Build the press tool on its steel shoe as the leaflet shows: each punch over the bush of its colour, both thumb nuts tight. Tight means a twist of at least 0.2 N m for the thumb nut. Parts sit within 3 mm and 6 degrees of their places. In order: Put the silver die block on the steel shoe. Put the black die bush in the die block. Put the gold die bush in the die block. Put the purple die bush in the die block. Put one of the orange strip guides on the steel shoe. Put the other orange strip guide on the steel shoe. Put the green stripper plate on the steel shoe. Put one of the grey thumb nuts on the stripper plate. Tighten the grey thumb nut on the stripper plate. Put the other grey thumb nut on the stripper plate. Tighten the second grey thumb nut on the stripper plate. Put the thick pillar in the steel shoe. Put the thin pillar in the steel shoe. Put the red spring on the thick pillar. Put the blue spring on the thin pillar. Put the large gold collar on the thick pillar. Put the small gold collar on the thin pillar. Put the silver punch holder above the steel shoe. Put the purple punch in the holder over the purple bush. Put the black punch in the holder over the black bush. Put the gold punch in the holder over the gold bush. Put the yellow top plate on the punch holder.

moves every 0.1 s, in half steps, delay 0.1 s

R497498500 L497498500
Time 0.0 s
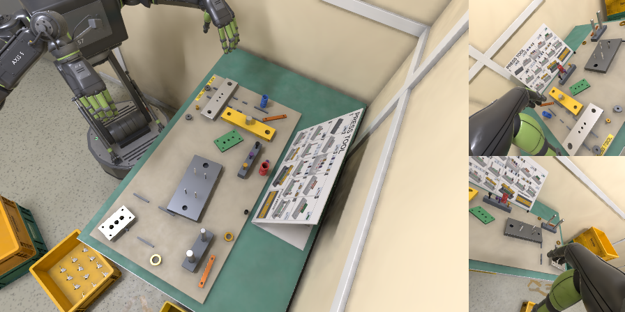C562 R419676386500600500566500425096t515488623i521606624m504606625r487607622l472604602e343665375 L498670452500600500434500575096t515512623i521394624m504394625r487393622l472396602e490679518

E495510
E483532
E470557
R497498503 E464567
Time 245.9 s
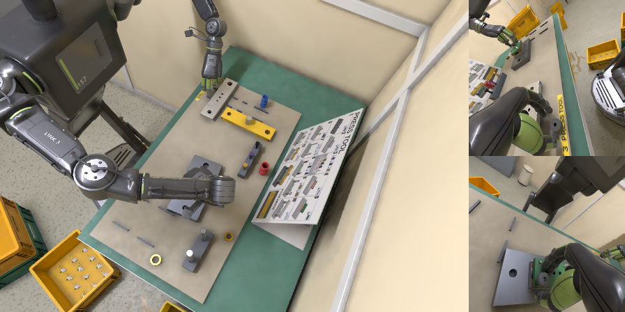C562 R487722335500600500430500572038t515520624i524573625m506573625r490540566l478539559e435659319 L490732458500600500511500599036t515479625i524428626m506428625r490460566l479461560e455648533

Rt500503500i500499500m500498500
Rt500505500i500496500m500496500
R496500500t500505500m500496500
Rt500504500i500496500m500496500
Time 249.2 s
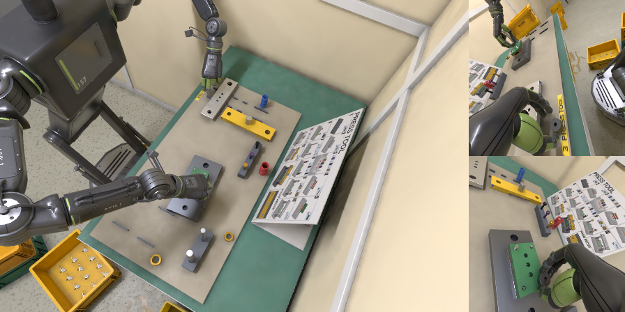C562 R487722335500600500593500535017t514530624i524562625m506562625r490543556l478542551e401651291 L490732458500600500511500599036t515479625i524428626m506428625r490460566l479461560e455648533

R496498502500562500500
R498498501500564500500
R498498501500564500500
R498498501498562501500
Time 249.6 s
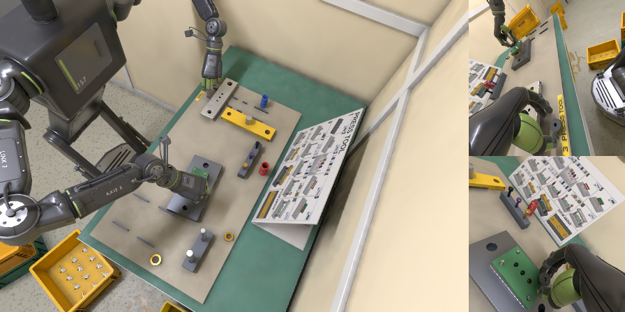C562 R487722335500600501599500489017t515530624i524562625m506562625r490543556l478542551e402655291 L490732458500600500511500599036t515479625i524428626m506428625r490460566l479461560e455648533

R498498501498562501500e542512522
R498498501498564501500e546510526
R498498501498564501500e548512530
R498498501500562500500e547512532
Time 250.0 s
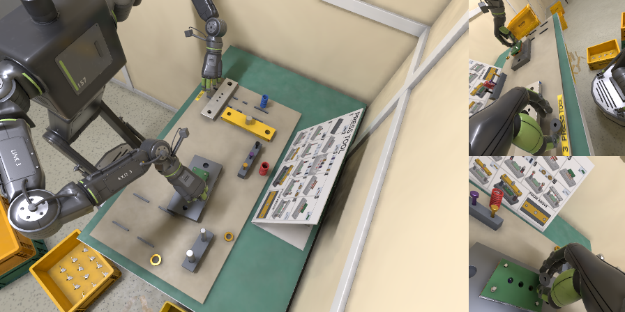C562 R487722335501600500583500445017t515530624i524562625m506561625r490543556l478542551e410658295 L490732458500600500511500599036t515479625i524428626m506428625r490460566l479461560e455649533

R498498501500554500500
R498498501498542501500
R498498501498526501500
hold
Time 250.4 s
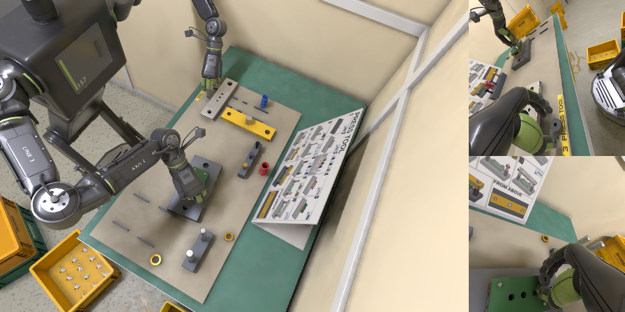C562 R487722335501600500559499419017t515530624i524562625m506561625r490543556l478542551e418661301 L490732458500600500511500599036t515479625i524428626m506428625r490460566l479461560e455648533

hold
Rt502511497i499494498m500494497
Rt501503499i500498499m500498499
R498498501501502502500t500499500i500501500m500501500
Rt500497500i500504500m500503500
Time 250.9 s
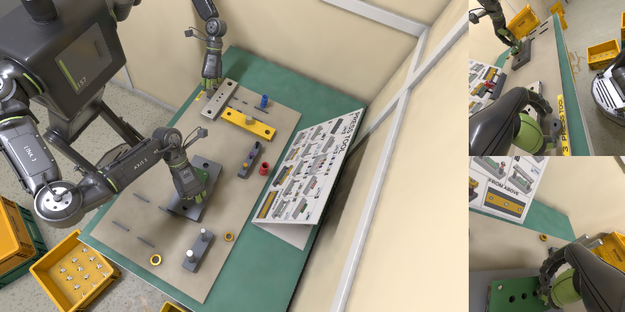C562 R487722335501600499557499418019t515528624i524562625m505562625r490543556l478542551e419661302 L490732458500600500511500599036t515479625i524428626m506428625r490460566l479461560e455648533

R498498501500500500500t500495500i500506500m500506500
Rt501491500i500510500m500511500r500497503l500499501
Rt501495500i500507500m501510500r500498506l501498506
R495498498m501504500r500499505l500498504
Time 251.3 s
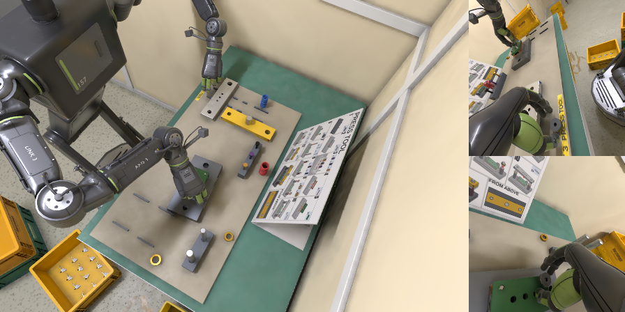C562 R488722336500600500556499417035t515521624i524571625m506571625r490541557l478541551e419661302 L490732458500600500511500599036t515479625i524428626m506428625r490460566l479461560e455648533

R495498498500496500500r500500503l501498504
R497498499500480500500r500501504l501499503
R499498498500460500500
R498498496500438500500r500500502l500500502e457482468
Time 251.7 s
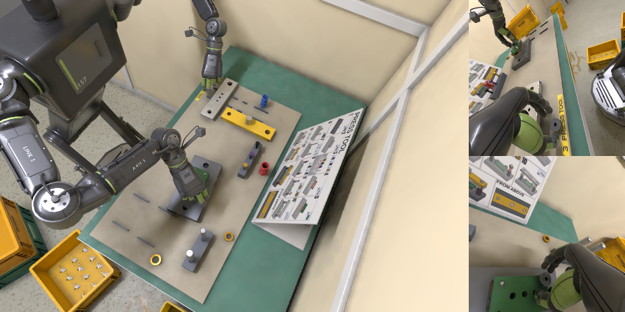C562 R487722336500600500565500424037t515521624i524573625m506573625r490541563l479539557e418661301 L490732458500600500511500599036t515479625i524428626m506428625r490460566l479461560e455648533

R496498497500420500500r500500502e446476462
R495498498500414500500r500499501l500500501e445478465
R496498500502412499500e450480471
R497498499502412499500e461478479
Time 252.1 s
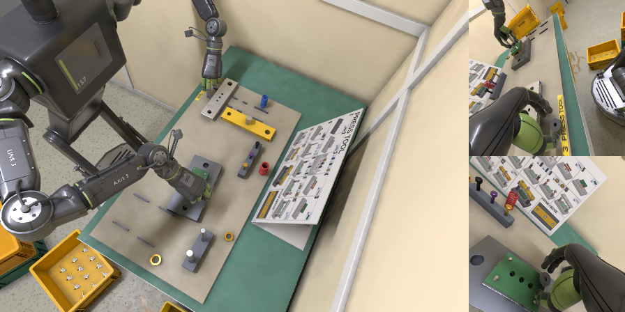C562 R487722336500600499596500474037t515521624i524573625m506573625r490540566l479539559e407656294 L490733458500600500511500599036t515479625i524428626m506428625r490460566l479461560e455648533

R497496499500416500500e479466488
R497496499502426499500e493464495
R499498498502438499500
R498496496502442499500
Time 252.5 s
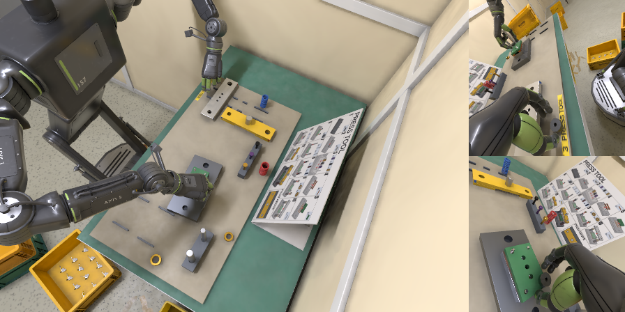C562 R487722336500600499595500532037t515521624i524573625m506573625r490540566l479539559e402650291 L490733458500600500511500599036t515479625i524428626m506428625r490460566l479461560e455649533

R499494498500442500500
R499498498500440500500e515520508
R497500499500436500500e521528512
R500498500502426499500e534534519
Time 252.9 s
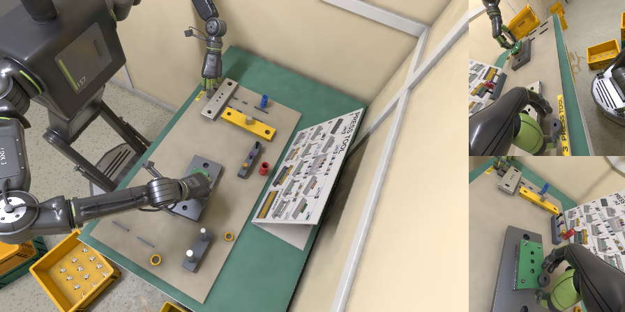C562 R487721335500600499571501570037t515521624i524573625m506573625r490540566l479539559e403651292 L490732458500600500511500599036t515479625i524428626m506428625r490460566l479461560e455648533

R496500502500416500500e547536528
R496496502500412500500e562524539
R496498500500412500500e570516548
R497500499500412500500e575510557
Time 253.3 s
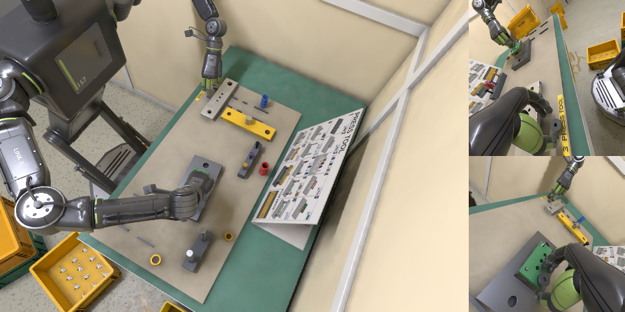C562 R487722335500600500517500599037t515521624i524573625m506573625r490540566l479539559e413658297 L490732458500600500511500599036t515479625i524428626m506428625r490460566l479461560e455648533

R498498501500412500500e577504565
R497498499498412501500e576500572
R496498497497418499500e566498570
R497498499497434499500e552496559
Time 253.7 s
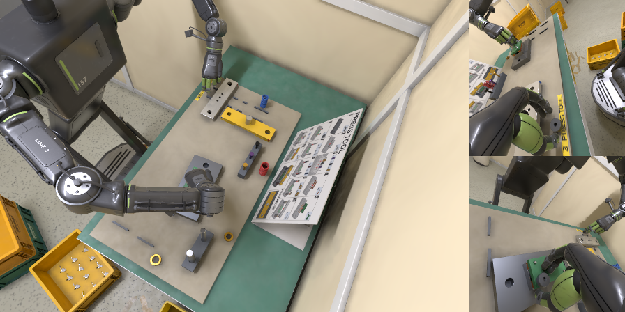C562 R487722335500600501453499588037t515521624i524573625m506573625r490540566l479539559e428659310 L490733458500600500511500599036t515479625i524428626m506428625r490460566l479461560e455648533

R497498499498454501500
R496500497496478502500
R496498497497494499500
hold
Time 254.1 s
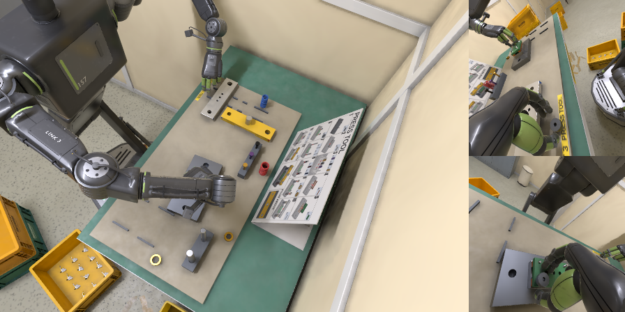C562 R487722336500600500430500572037t515521624i524573625m506573625r490540566l479539559e435659319 L490732458500600500511500599036t515479625i524428626m506428625r490460566l479461560e455648533

hold
Rt500504500i500496500m500495500
hold
Ri500496500m500495500
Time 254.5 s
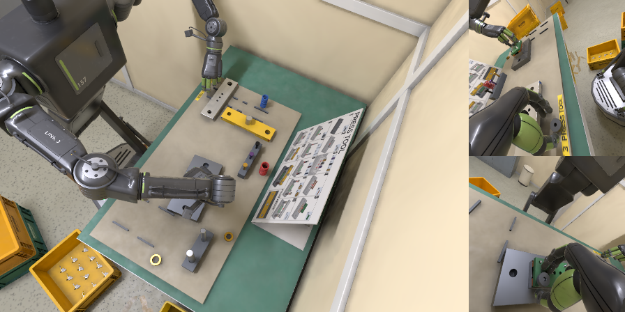C562 R487722335500600500430500571033t515523624i524571625m506570625r490540566l479539559e435658319 L490732458500600500511500599036t515479625i524428626m506428625r490460566l479461560e455648533

Rt500503500i500496500m500495500
Ri500496500m500495500
Rt500503500i500496500m500495500
Rt500503500i500496500m500495500
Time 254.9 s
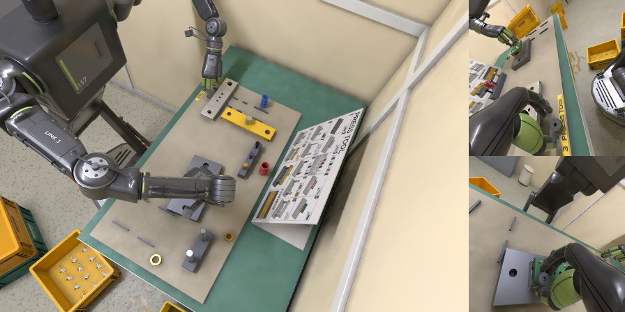C562 R487722335500600500430500571024t515526624i524565625m506564625r490540566l479539559e435658319 L490732458500600500511500599036t515479625i524428626m506428625r490460566l479461560e455648533

Rt499503501i500496501m500499500
Rt499499500i500496500
Rt500505499i499499499m500496498
Rt501511497i499496498m499493497r500500498l500501498
Rt501512496r500500497l501500497
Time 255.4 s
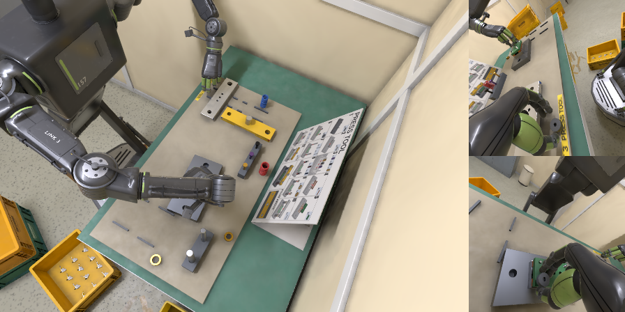C562 R487722335500600500430500572021t515527624i524563626m507563626r490540566l479539559e435658319 L490732458500600500511500599036t515479625i524428626m506428625r490460566l479461560e455648533

R497498499500504500500t501512497i499494499m500493498l501500497
R497498499500514500500i499494498m500493498r500500497l501500497
R496498500500528500500r500500497
R497498499500542500500t501512497i499494498m500492497r500500497l500500498
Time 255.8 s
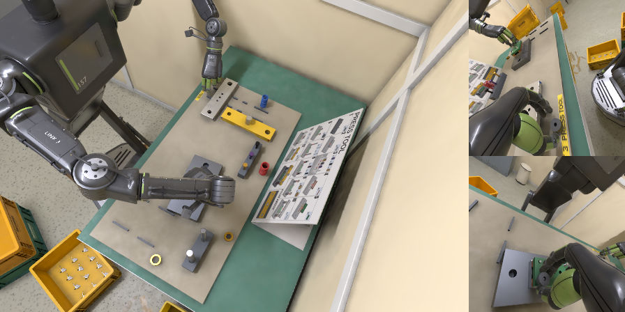C562 R487722335500600499434500575019t515529624i524563625m506562625r490540562l480539555e434659318 L490732458500600500511500599036t515479625i524428626m506428625r490460566l479461560e455648533

R497498499502552499500
R496498497501558497500t502512497m500493498r500501497l500501498e458500451
R496498497500558500500t503513497e456496455
R496498497500556500500t503515496i499494498m499492497e457498459
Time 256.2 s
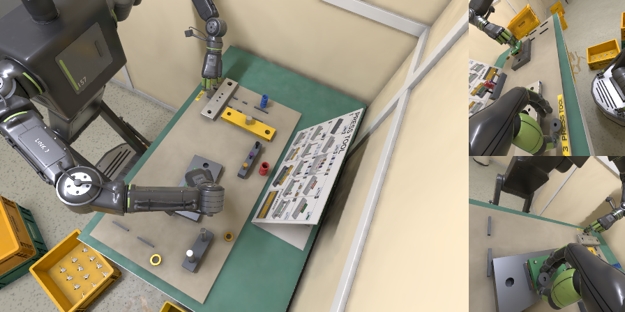C562 R487722335500600499465501594018t514528624i524562625m507561626r491540559l479539553e427659309 L490732458500600500511500599036t515479625i524428626m506428625r490460566l479461560e455648533

R497498499502556499500t503516496i498493498m499491496r499501498l500501499e454500460
R497498499501558497500t503516495e455496462
R497498499499558498500t503515496r499501499
R496498500500556500500t502511497i499495498m500494497r500502499l500501499
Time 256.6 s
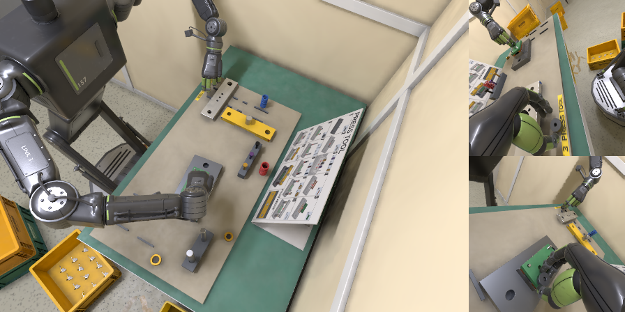C562 R487722335500600499508501600018t515529624i523562625m506561625r490541557l479541551e417658300 L490732458500600500511500599036t515479625i524428626m506428625r490460566l479461560e455648533

R496498500502556499500
R496498500502558499500t502513496i499494498m500493497l500501500
R496498500500558500500t503515495i499493498m500492497e468474480
R496498500500556500500t503516495e478468486
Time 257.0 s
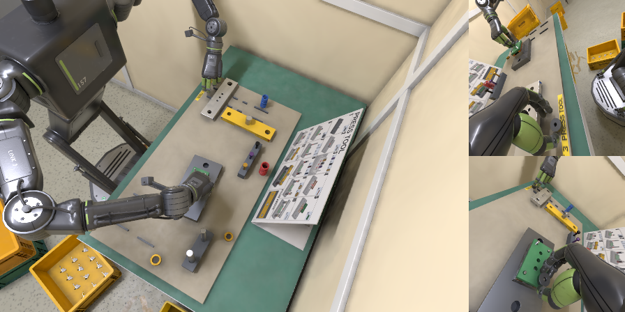C562 R487722335500600500550500587018t515529624i523562625m506561625r490543556l478542551e407657294 L490732458500600500511500599036t515479625i524428626m506428625r490460566l479461560e455648533

R496498500500552500500e481468489 Le502500499
R496498502502542499500i499492498m500491497
R496498502500530500500
R496498502500516500500
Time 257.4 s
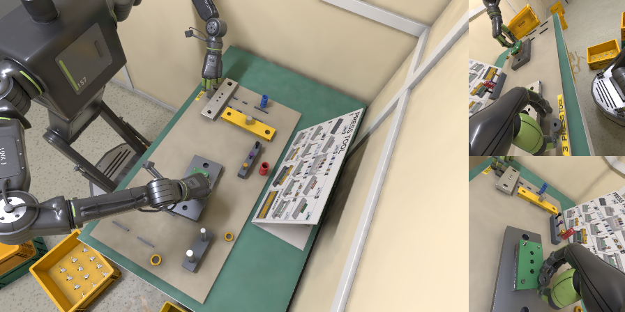C562 R487722335500600500579500562018t515529624i524562625m506561625r490543556l478542551e403650291 L490733458500600500511500599036t515479625i524428626m506428625r490460566l479461560e455649533

R496498502
hold
hold
R496498502498508501500
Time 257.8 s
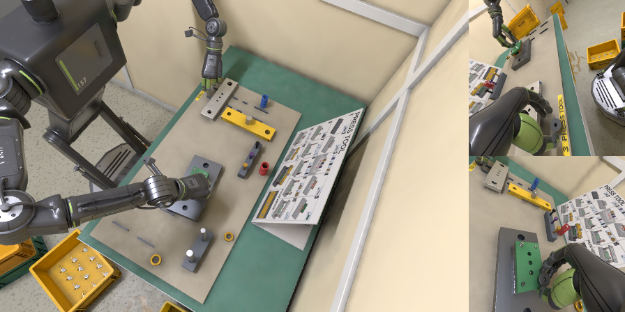C562 R487722335501600501583499556017t514529624i524562625m506561626r490543556l478542551e402649291 L490732458500600500511500599036t515479625i524428626m506428625r490460566l479461560e455648533

R496498502498522501500
R496500502498534501500
R496500502498544501500
R496500502498548501500
